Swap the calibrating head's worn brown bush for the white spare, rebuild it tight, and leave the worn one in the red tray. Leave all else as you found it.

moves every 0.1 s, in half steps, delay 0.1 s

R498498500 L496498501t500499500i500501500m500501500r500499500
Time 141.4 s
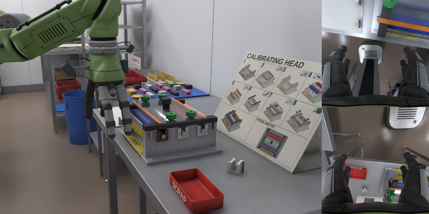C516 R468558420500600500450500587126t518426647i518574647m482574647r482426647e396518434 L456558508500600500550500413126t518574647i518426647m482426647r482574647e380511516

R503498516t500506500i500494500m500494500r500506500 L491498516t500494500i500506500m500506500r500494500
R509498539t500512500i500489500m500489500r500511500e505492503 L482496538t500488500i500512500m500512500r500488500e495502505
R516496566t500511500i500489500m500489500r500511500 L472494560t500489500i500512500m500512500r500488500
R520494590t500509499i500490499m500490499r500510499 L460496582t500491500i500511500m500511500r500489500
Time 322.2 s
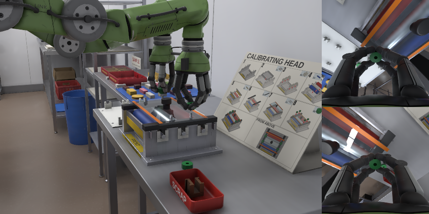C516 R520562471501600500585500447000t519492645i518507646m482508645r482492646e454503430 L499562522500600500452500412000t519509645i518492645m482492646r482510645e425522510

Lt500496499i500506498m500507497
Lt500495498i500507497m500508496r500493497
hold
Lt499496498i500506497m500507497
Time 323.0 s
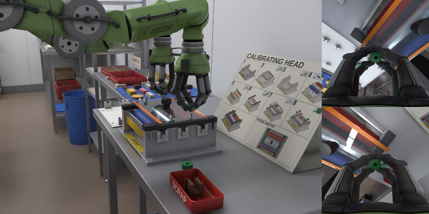C516 R519563471500600500585500447000t519492645i518507646m482508645r482492646e453503430 L499563522500600500452500412000t519509646i518493645m482492645r482510645e425522510

R498508498 L498508500i500503499m500505498r500495498
R498506498 L498508500t500497499r500496498
R498506498 L498506498t500498499i500503499m500504498
R498504500 L498504498r500496499
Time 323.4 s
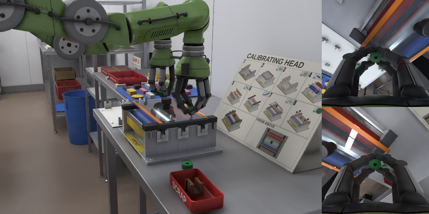C516 R520566471499600500585501447000t519492645i518507646m482508645r482492646e454504430 L499565522500600500452500412000t519509646i518492645m482492645r482510645e425523510

Li500503499
hold
hold
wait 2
R496496499
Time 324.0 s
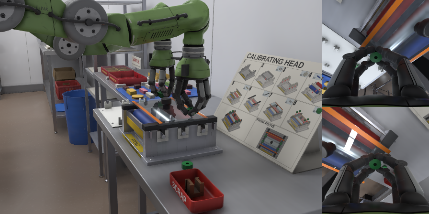C516 R520566471500600500585500447000t519492645i518507646m482508645r482492646e454505430 L499566522500600500452500412001t519509646i518492645m482492645r482510646e425523510

hold
hold
hold
R498502498 L498500498
R498504500 L496502499
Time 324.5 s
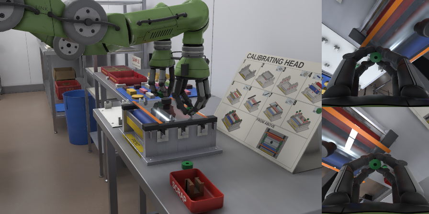C516 R519566471500600500585500447000t519492645i518507646m482508645r482492646e454505430 L499566522500600500452500412001t519509646i518492645m482492645r482510646e425523510

R498506500 L496504499
R496506499500508500500 L498506498500508500500
R496504499500546500500 L498504498498548500500
R496504499500590500500e502506502 L496502499498590500500t499498499i500505498m500506498r500495498e502504502
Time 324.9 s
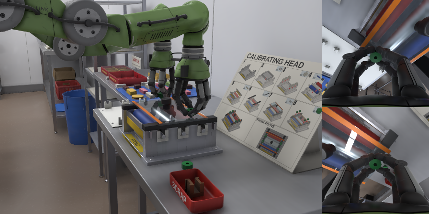C516 R519567471500600500581500441000t519492645i518508646m482509646r482492645e454505430 L499567522500600500446500416000t519508645i518492645m482492645r482510646e425524509

R498504498500610500500 L496502499500610500500t499497499i500507497m500508497r500493497
R498504498500614500500 L498502498500614500500t499496499i500508497r500492497
R496502499498614500500 L496502499500614500500i500509496m500509496
R496502499498614500500i500501500m500499500 L496502501500614500500i500508497m500508497
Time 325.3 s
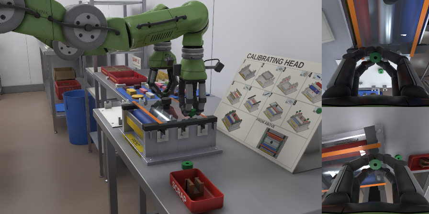C516 R519567471500600501512501401000t519491646i518507646m482509646r482492645e454507430 L499567522500600500402500482000t519508645i518492645m482493645r482509645e425523509

R498504498500614500500 L498502500500614500500t500498499i500506498m500506498r500494498
R498502498500614500500 L496502501500612500500t500499499i500504498m500504498r500496498
R498502498500614502500i500501500m500499500r500500501 L496502501500612500500t499500500i500502499m500503499r500497499
R498502498500614502500t500501500i500500501m500498500r500501500 L498502500500614500500t500501500m500502499r500498499
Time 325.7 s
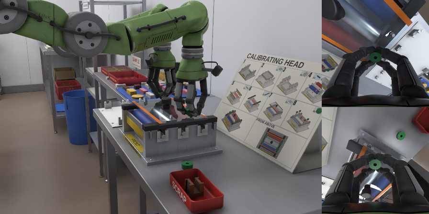C516 R519567471500600501433500426000t519491646i518507645m482509646r482492645e454511430 L499567522500600500422501562000t519508645i518492645m482492645r482509645e424521509

R498502498498614500500i500499500 L498502500500614500500t500499500i500505498m500505498r500496499
R498502498498614500500i500501500m500499500 L496502501500614500500t500498499i500507498m500506498r500494498
R498502498500614500500 L498502500502614500500t499496499i500509497m500508497r500492497
R498502498500614500500t500499500r500499500 L498502500502612500500t499497499i500508497r500493497
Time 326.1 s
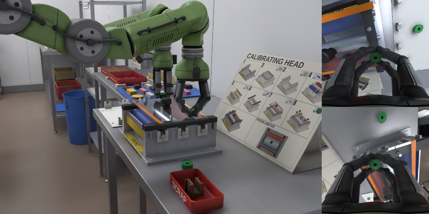C516 R519567471500600501400500502000t519492646i518507645m482508646r482492646e454515430 L499567522500600499497501600000t519508645i518492645m482493645r482510645e424518509

R498502498498614502500m500501500 L498502500500612500500t499498499i500506497m500506497r500494497
R498502498498614502500i500501501 L498502500500614500500t500499499i500504498m500504498r500496498
R498502498500614500500i500502501 L498502500500614500500t499500500i500503499m500503499r500497499
R498502498500614500500t499501500i500499500m500498499r500501500 L498500500500614500500t500499500i500505498m500504498r500495498
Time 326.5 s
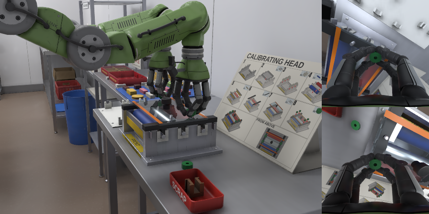C516 R519567471500600500437500578000t519491645i518507645m482509646r482492645e455518431 L498567522500600500573500568000t519508645i518492645m482493645r482510645e423516509

R498502498500614502500t499502500i500498499m500496499r500502499 L498500500500614500500t500496498i500509496m500508496r500491496e498476500
R498502498500612502500r500503499 L498502500500612500500
R496502499498612500500t500501500r500501500 L498502500500612498500m500508497r500492497
R496502499498612500500i500499500m500498500 L498500500500614498500t499496499i500510496m500508497r500491496
